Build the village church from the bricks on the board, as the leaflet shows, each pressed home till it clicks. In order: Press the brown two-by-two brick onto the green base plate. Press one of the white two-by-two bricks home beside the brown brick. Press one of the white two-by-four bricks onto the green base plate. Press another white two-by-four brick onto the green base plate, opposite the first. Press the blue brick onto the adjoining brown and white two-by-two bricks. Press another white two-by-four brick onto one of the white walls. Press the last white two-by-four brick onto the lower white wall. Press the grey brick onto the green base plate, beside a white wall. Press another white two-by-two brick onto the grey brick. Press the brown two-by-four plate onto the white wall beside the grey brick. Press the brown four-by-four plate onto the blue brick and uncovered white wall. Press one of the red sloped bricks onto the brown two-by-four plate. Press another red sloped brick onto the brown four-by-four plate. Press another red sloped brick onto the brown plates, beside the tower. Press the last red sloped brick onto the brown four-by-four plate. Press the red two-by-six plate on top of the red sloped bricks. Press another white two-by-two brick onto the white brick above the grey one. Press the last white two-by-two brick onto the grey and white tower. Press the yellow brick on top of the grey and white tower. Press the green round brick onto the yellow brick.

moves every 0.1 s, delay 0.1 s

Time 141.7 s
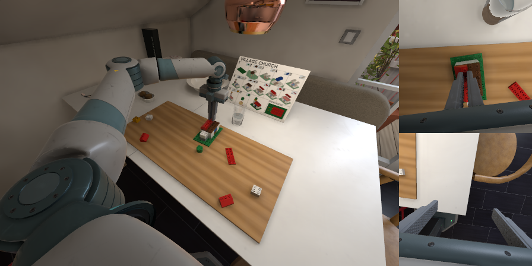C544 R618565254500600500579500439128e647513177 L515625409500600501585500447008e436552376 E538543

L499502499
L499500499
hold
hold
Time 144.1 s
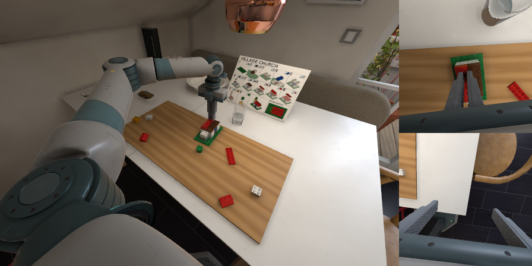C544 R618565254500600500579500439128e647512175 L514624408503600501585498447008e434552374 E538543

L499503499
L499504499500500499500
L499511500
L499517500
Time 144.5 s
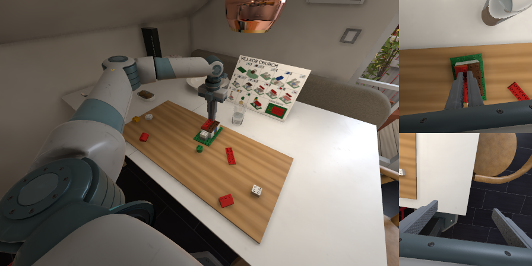C544 R618564254500600500579500439128e647512176 L514624408503600501585498447008e434551374 E538543

L499518500
L499517499
L499511499
L498505499
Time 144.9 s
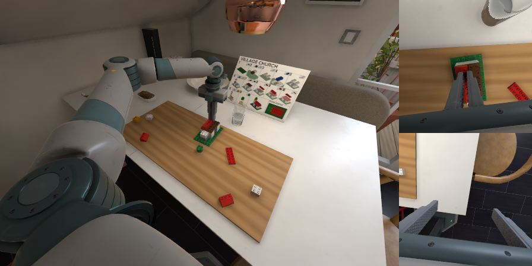C544 R618564254500600500579500439128e647512177 L515624409504600501585498447008e434552376 E538543

L498503499
hold
hold
hold
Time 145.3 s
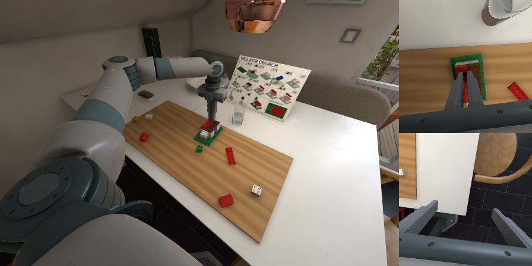C544 R618564254500600500579500439128e647512176 L514624408503600501585497447008e434552374 E538543

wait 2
L499500499
L499498499
L499495499
L499493499
L499492499
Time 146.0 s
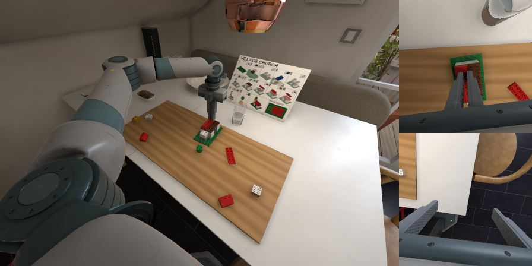C544 R618564254500600500579500439128e647512175 L514624408503600501585497447008e433551374 E538543

hold
hold
hold
hold
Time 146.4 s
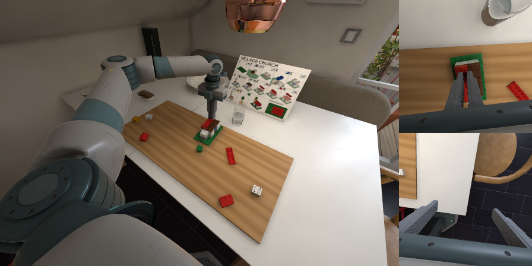C544 R618564254500600500579500439128e647512175 L514622408504600501585497447008e433551374 E538543

L501499500
L502499501
L502501500
hold
L500502499
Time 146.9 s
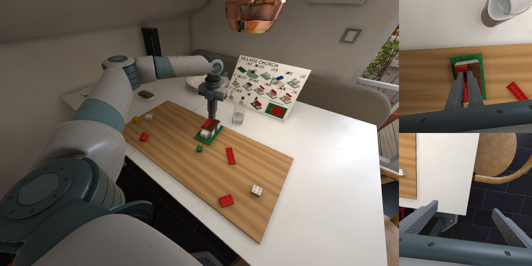C544 R618564254500600500579500439128e647512175 L515623408504600501585497447008e434551374 E538543

L500502499
L500502499
L500502499
L499503499
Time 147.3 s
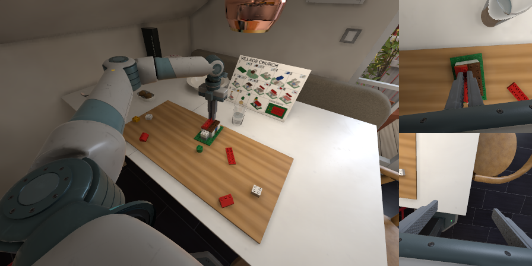C544 R618564254500600500579500439128e647512175 L515624408503600501585497447008e434552374 E538543

L499505499
L499510499
L499516499
L499518499
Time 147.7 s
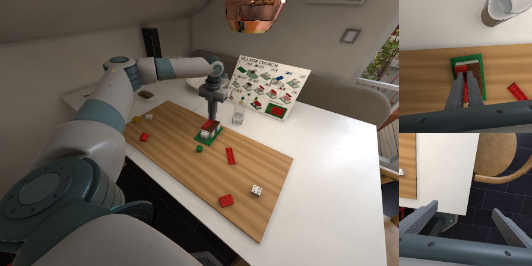C544 R618564254500600500579500439128e647512176 L515624409504600501585497447008e434552375 E538543

L499517499
L498510499
L498504499
L498503499e500498500
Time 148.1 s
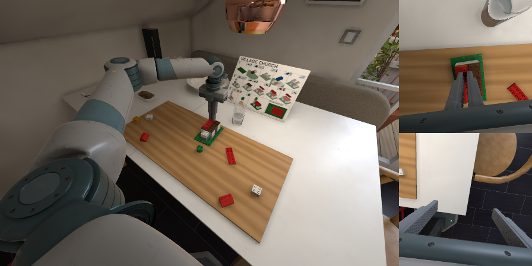C544 R618564254500600500579500439128e647512177 L515624409504600501585498447008e435552375 E538543

hold
hold
hold
hold
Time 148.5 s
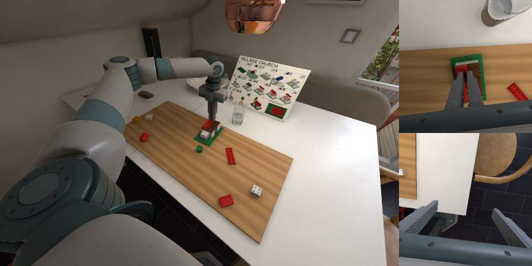C544 R618565254500600500579500439128e647512176 L515625408503600501585497447008e434552375 E538543

L499500499
L499497499
L499495499
L499492499
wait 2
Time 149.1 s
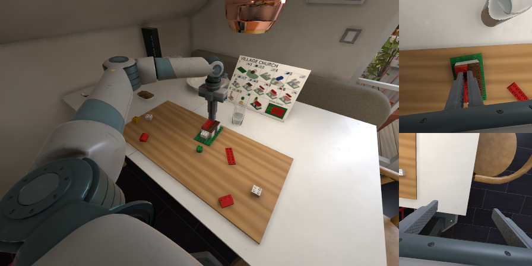C544 R618565254500600500579500439128e647512175 L515624408504600501585497447008e434551374 E538543

hold
hold
hold
L501499500
L502499501
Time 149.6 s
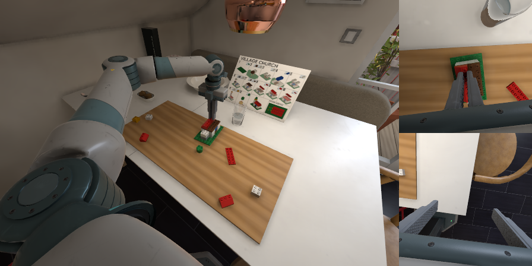C544 R618565254500600500579500439128e647512175 L515623408504600501585497447008e434551374 E538543

L502500500
L501501499
L500502499
L499502499
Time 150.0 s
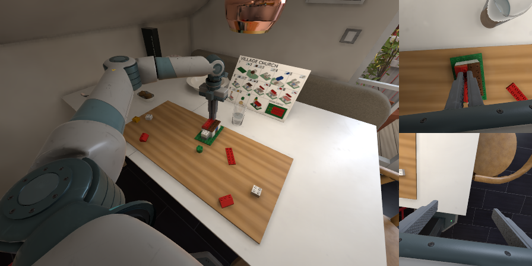C544 R618565254500600500579500439128e647512175 L516624408504600501585497447008e435551374 E538543

L499502499
L499502499
L500503499500501500500
L500505499
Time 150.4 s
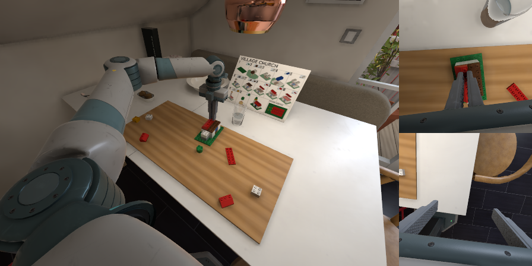C544 R618565254500600500579500439128e647512175 L515624408503600500585497447008e435552374 E538543

L499511499
L499516499
L499518499
L499517499
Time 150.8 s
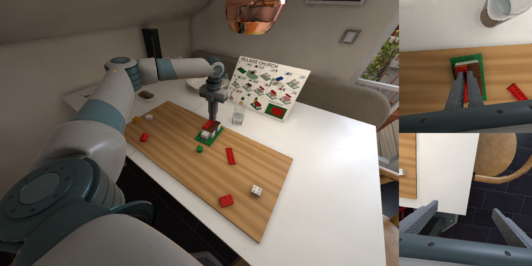C544 R618565254500600500579500439128e647513176 L516625409504600501585497447008e435552375 E538543

L499511500
L499504499
L499503499
hold
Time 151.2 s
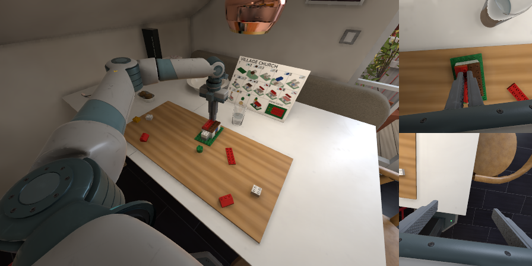C544 R618565254500600500579500439128e647513176 L516625409503600501585498447008e436552375 E538543

hold
hold
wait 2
L499500499
L499497499
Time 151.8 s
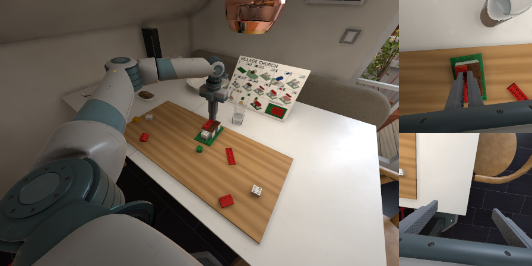C544 R618565254500600500579500439128e647512176 L516625408503600501585498447008e435552375 E538543

L499495499
L499492499
hold
L499494499
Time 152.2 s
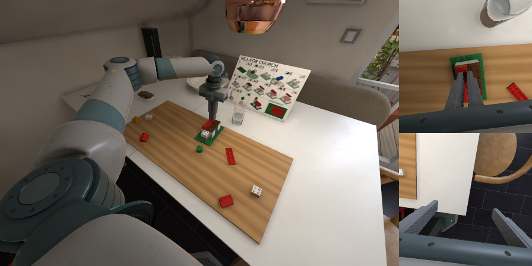C544 R618565254500600500579500439128e647512175 L515623408504600501585497447008e435552374 E538543

hold
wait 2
L500500500
L501502500
L501503500
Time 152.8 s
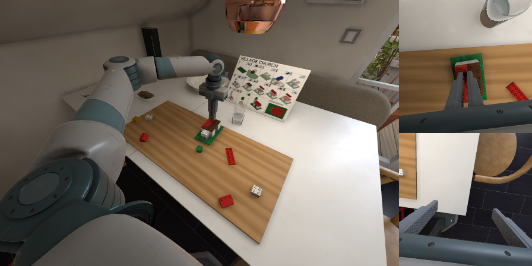C544 R618565254500600500579500439128e647512175 L515623408504600501585497447008e435552374 E538543

L501503500
L500502500
L499502499
L499503499
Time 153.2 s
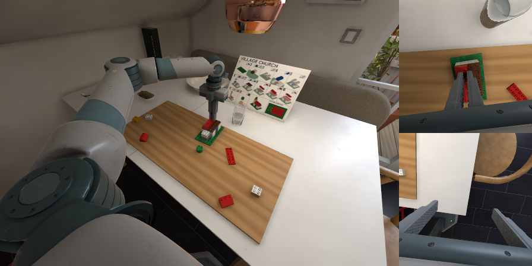C544 R618565254500600500579500439128e647512175 L516624409504600501584497447008e435552374 E538543

L499505499
L500510500
L499516500e503506502
L499518500e502506501
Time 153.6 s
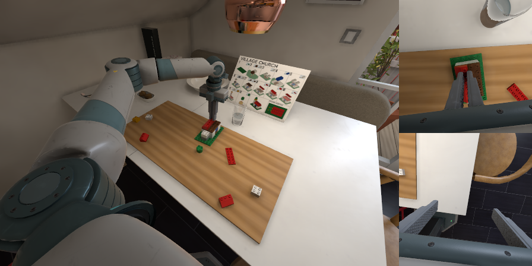C544 R618565254500600500579500439128e647512176 L516625409503600501584497447008e436553375 E538543

L499517500e502505500
L499511500e501503500
L499504500
L499503500
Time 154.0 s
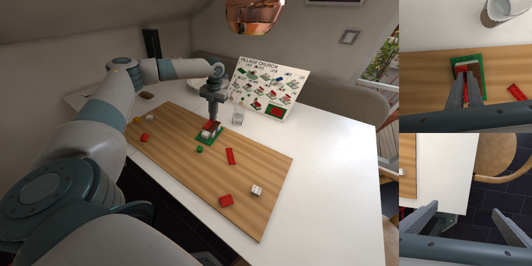C544 R618565254500600500579500439128e647513177 L516625410503600501584498447008e436552376 E538543

hold
hold
hold
hold
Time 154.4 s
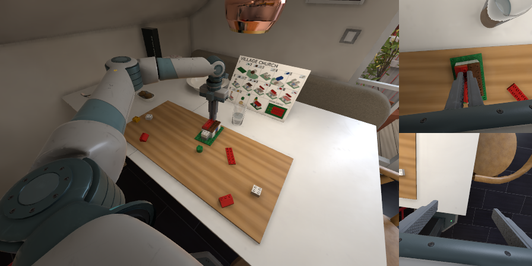C544 R618564254500600500579500439128e647512176 L516624409503600500585498447008e436552375 E538543

hold
L499500499
L499498499
L499495499
L499493499
L499492499
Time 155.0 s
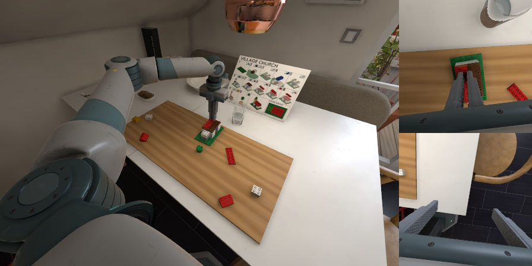C544 R618564254500600500579500439128e647512175 L516624408503600500585497447008e435552374 E538543

hold
hold
hold
hold
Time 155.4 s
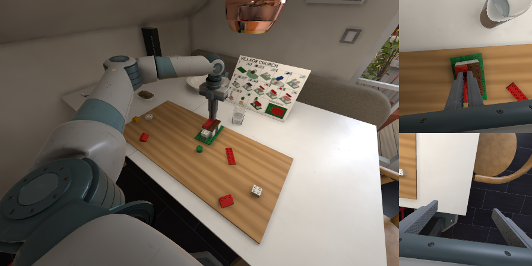C544 R618564254500600500579500439128e647512175 L516623409504600501585497447008e435551374 E538543

L501500500
L501502500
L501503500
L500503500
L500502500
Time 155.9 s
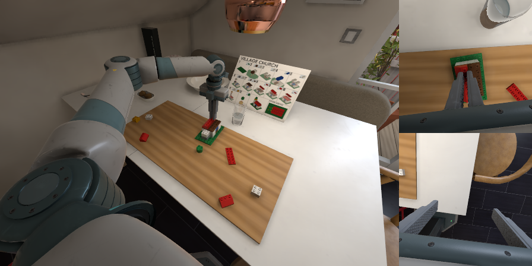C544 R618564254500600500579500439128e647512175 L516624409504600501584497447008e435552374 E538543

L500502499
L500503499
L500505499
L499511499
